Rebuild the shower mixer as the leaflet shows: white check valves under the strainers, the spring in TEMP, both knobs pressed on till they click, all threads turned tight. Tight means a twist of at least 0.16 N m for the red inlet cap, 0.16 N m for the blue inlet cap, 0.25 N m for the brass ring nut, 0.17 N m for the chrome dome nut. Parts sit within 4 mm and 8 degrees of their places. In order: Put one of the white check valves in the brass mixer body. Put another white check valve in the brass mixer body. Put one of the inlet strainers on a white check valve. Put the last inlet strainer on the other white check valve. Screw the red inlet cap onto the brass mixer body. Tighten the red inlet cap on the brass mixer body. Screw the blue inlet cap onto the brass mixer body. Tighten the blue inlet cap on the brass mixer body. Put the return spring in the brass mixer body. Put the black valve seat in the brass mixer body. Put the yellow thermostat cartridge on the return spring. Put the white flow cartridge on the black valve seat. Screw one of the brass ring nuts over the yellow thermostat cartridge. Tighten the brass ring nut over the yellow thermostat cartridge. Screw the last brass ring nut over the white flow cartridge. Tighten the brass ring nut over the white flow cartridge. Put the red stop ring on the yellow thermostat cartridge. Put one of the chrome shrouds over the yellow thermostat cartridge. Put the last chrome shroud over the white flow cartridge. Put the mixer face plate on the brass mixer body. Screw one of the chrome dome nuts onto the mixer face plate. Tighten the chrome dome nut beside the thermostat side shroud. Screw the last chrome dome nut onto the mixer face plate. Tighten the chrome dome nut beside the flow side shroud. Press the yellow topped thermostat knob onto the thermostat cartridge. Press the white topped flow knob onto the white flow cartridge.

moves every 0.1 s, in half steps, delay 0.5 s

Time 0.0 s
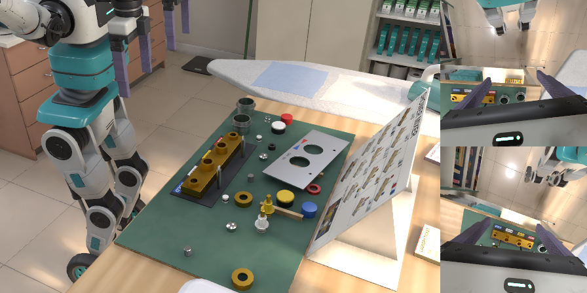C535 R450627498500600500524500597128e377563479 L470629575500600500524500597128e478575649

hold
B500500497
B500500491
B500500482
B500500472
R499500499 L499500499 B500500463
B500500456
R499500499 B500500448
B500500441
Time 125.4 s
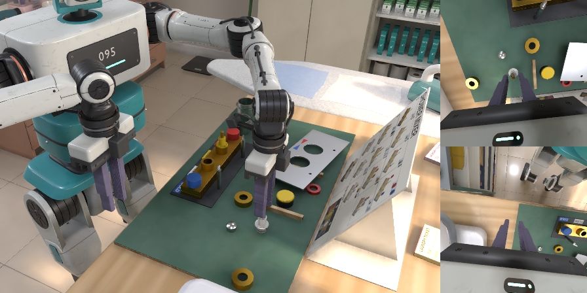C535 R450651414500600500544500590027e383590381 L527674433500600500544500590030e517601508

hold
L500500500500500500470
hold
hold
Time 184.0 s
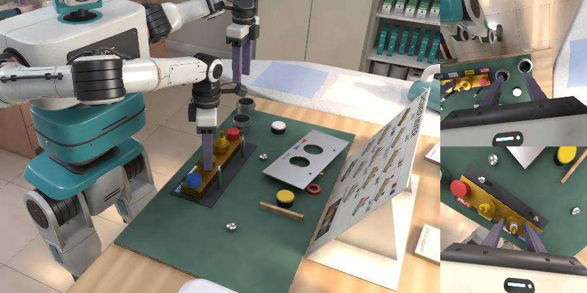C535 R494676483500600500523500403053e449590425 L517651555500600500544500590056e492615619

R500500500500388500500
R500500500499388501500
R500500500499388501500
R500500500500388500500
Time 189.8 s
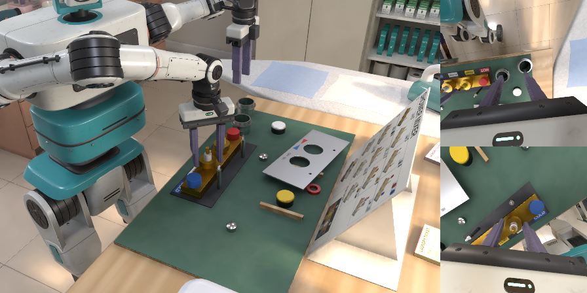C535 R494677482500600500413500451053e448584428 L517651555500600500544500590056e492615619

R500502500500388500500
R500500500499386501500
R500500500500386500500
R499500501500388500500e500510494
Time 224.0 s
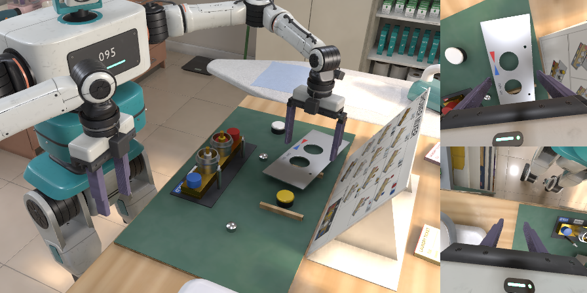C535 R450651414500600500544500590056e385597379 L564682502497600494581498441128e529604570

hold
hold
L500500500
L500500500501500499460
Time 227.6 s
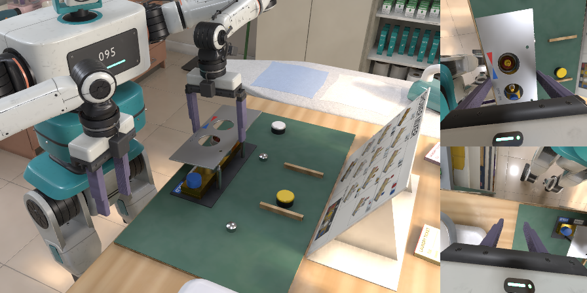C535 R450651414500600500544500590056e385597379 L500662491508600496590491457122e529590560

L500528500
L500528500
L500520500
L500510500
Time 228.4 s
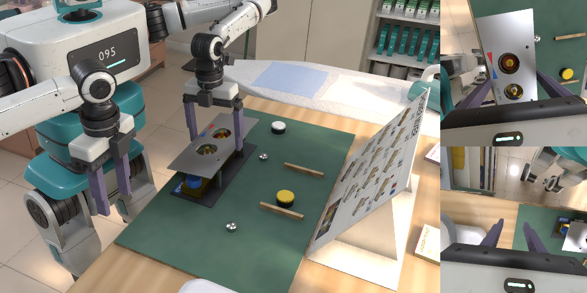C535 R450651414500600500544500590056e384597379 L499669492508600496590491457122e529593560

L501502499501500501500
L503502500503500503500
L500500500503500505500
L500500500503500508500
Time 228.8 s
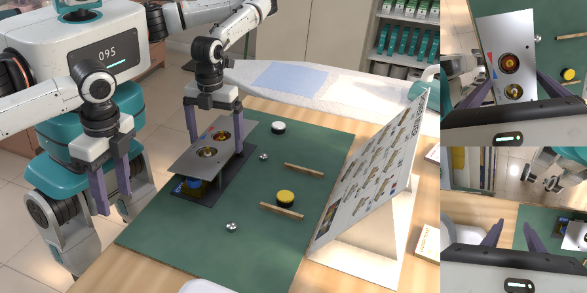C535 R450651414500600500544500590056e384597379 L500670491508600496590491457122e530594559

L500504500503500508500
L500506500502500507500
L500506500
L499506501501500501500
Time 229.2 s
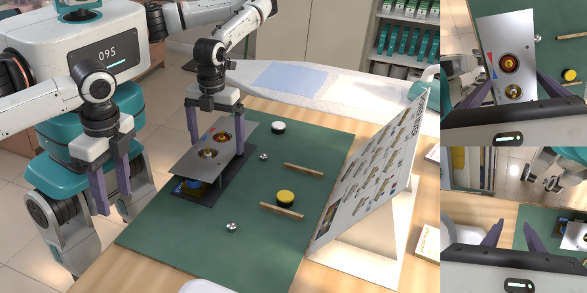C535 R450651414500600500544500590056e384597379 L500671491506600498590494457122e530594559

R500500500 L499504501
hold
hold
L500500500500500500510
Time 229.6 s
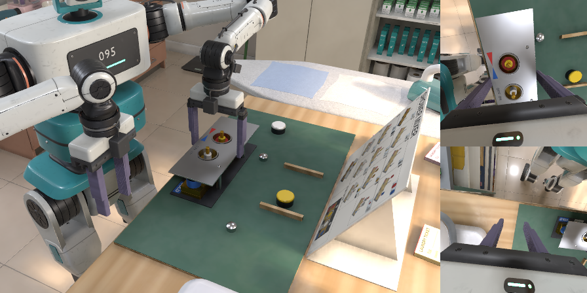C535 R450651414500600500544500590056e385597379 L500673491501600499590499457122e530596559

hold
hold
hold
hold
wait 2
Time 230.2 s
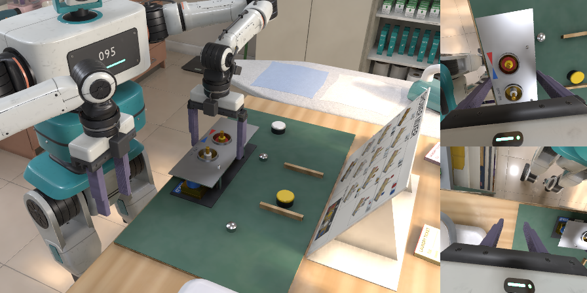C535 R450651414500600500544500590056e385597379 L500674491501600500590500457122e530596559

hold
L500458500
L509422502500492500500e491462513
L535438512500456500500e489468530
L564472522500418500500
L581492529500400500500
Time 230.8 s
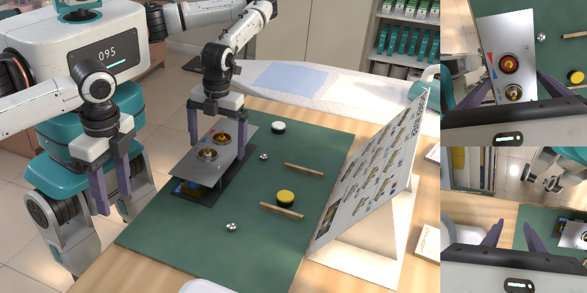C535 R450651414500600500544500590056e385597379 L500674491500600500590500457128e530596559

L587500532500398500500
L588506530500398500500e490506542
L582514528500398500500
L566522522501398499500
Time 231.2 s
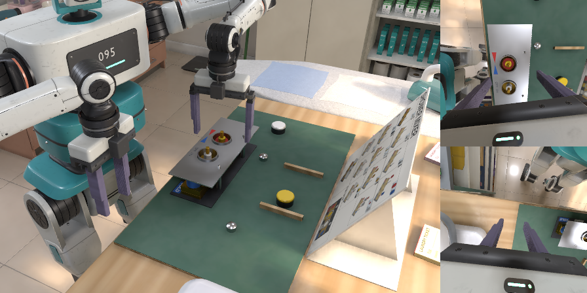C535 R449651414500600500544500590056e385597379 L507661494501600500599499488128e528591566

L546526517501406499500
L526516510500442500500
L507506504500480500500
hold
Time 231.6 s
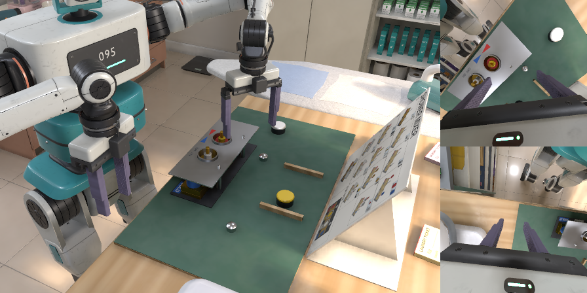C535 R450651414500600500544500590056e385597379 L526663500500600500579500562128e526593575

hold
hold
hold
hold
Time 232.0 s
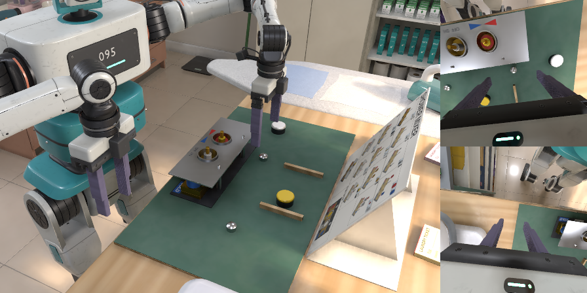C535 R450651414500600500544500590056e385597379 L533666503499600500543500590128e526595577

L499498499
hold
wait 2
L501514501500500500460
L501526501500500500460
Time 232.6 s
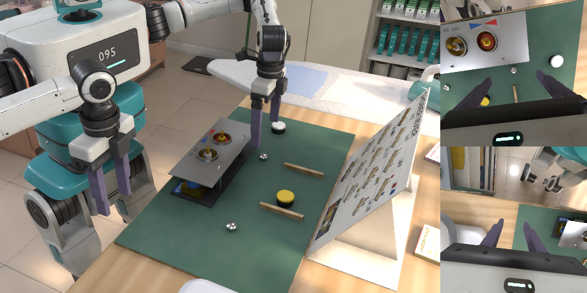C535 R450651414500600500544500590056e385597379 L532666503500600500543500590128e526595577

L500538500500500500460
L500544500500500500460e503510497
L500548500499500499460e501508499
L500546500499500499460
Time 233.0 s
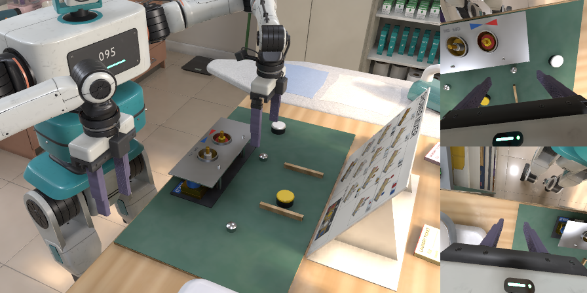C535 R450651414500600500544500590056e385597379 L532667503500600500543500590128e526596577

L500546500500500500460
L500546500500500500469
L500538500
L500526500
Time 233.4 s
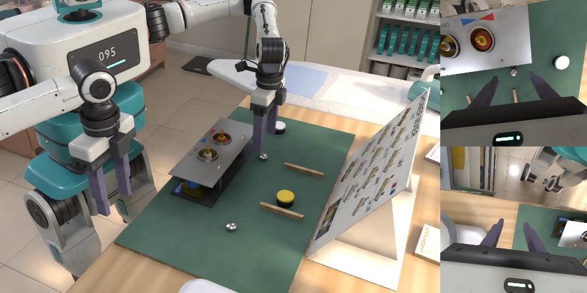C535 R450651414500600500544500590056e385597379 L532677503500600500543500590088e526598576

L500514500
hold
hold
hold
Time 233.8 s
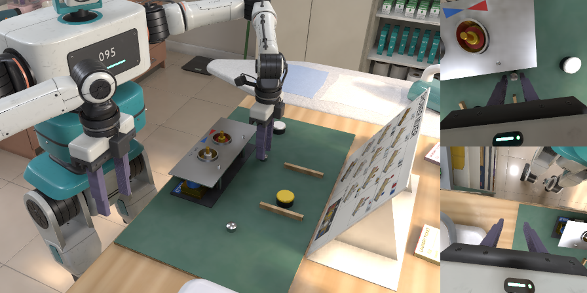C535 R450651414500600500544500590056e385597379 L532686503500600500544500590036e527601575

L500500500500500500464
hold
hold
hold
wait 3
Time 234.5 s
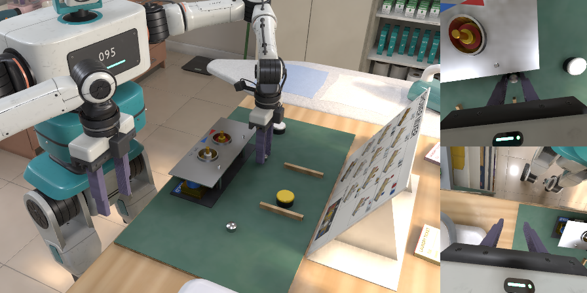C535 R450651414500600500544500590056e385597379 L532688503500600500543500590036e527602575

hold
L500474500500458500500
L499446501500416500500e496478504
L496422502500400500500e494468510
L489412501500400500500e493470507
L466424502499400501500e492470506
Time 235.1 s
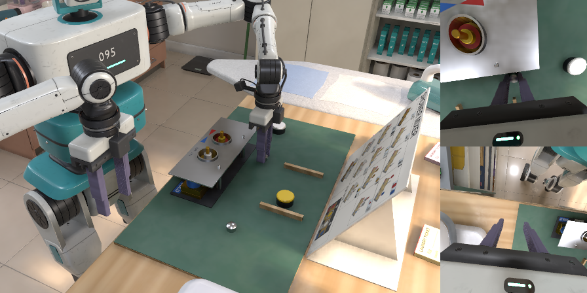C535 R450651414500600500544500590056e385597379 L532688502500600500543500590024e527602575

L444446503500400503500
L438474504501400501500
L445494502501406501500
L468502503499442501500
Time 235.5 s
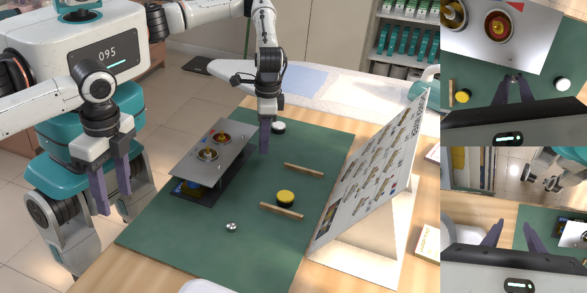C535 R450651414500600500544500590056e385597379 L532675503501600500485500599024e526597577

L489502501499480501500
hold
hold
hold
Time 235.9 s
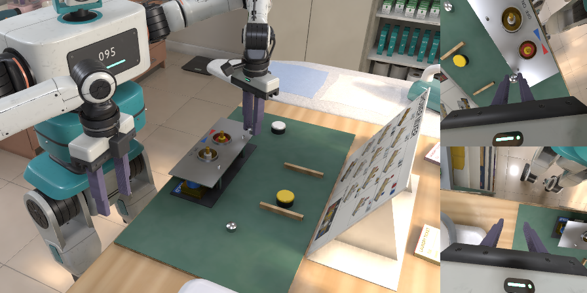C535 R449651414500600500544500590056e385597379 L520665503500600500421500562024e525593578

hold
L501508501
L501516501
L500518500
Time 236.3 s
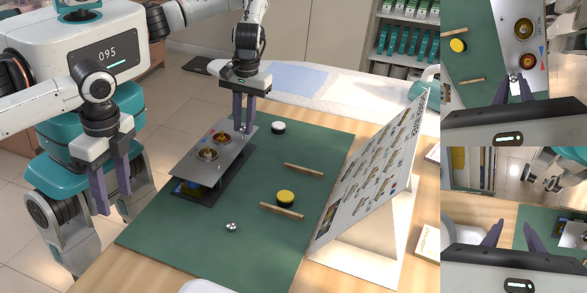C535 R450651414500600500544500590056e385597379 L518666503500600500412500547024e525593578

L500516500
L500510500
hold
hold
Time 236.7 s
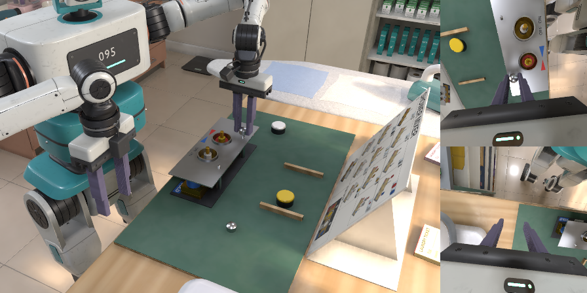C535 R450651414500600500544500590056e385597379 L518667504500600500412500547024e525594578

L499502501501548499500e500494497
L499502501501596499500
L499502501501614499500
L500502500500616500500
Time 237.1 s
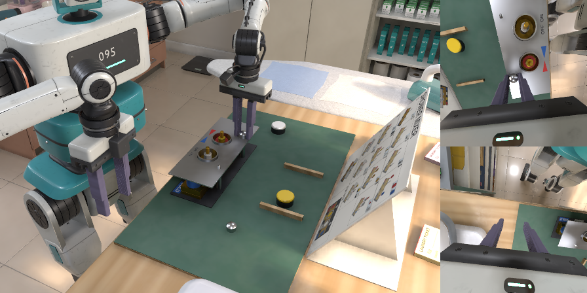C535 R450651414500600500544500590056e385597379 L518669503500600500412500547024e525595578

L500502500500616500500e500500500
L500502500500616500500
L500502500500616500500
L500502500500614500500
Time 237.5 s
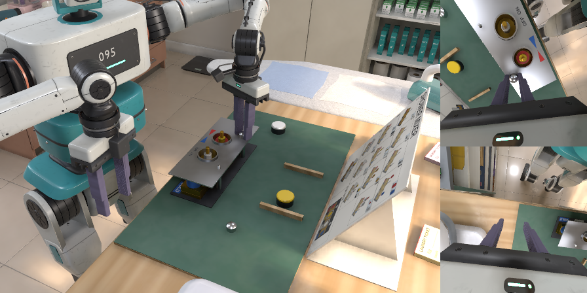C535 R450651414500600500544500590056e385597379 L518669503500600500452500588024e526595578

L500502500500614500500e500502500
L500502500500616500500
L500502500500616500500
L500502500500616500500e500500500
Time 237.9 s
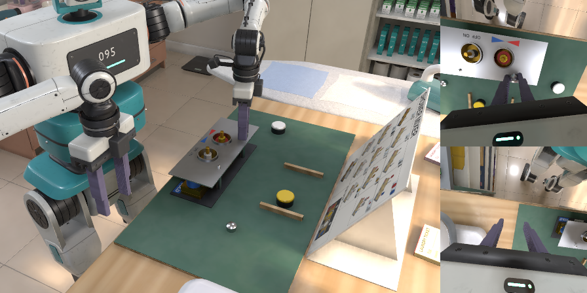C535 R450651414500600500544500590056e385597379 L518670504500600500537500593024e526596578

L500502500500616500500
L500502500500616500500
L500502500500616500500
L500502500500616500500e500498500
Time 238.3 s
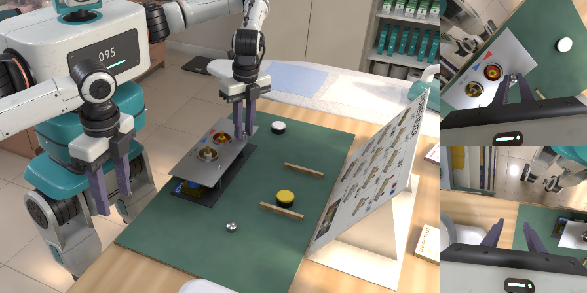C535 R450651414500600500544500590056e385597379 L518670504500600500595500531024e526597578

L499500499500614500500
L499500499500614500500
L499500499500616500500
L499500499500616500500
